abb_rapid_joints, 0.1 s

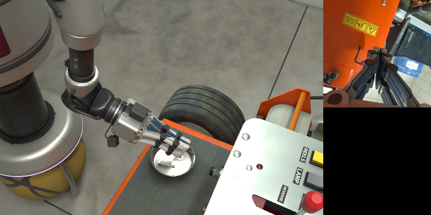R joints -40 95 97 -12 -79 -10, 419 394 354, 57 73 -37, -82 57 -12, 2. Torso joints 65. Camera 848 206 1051, -61 20 -77, 31 95 1
MoveAbsJ [-40.1,95.2,96.5,-11.6,-79.5,-10.2], vmax, fine, tool0;
g_MoveTo 1.7;
Set_torso [65.2];

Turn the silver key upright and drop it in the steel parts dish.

MoveAbsJ [-45.4,95.6,94.7,-9.7,-67.8,-14.6], vmax, fine, tool0;
g_MoveTo 0.3;
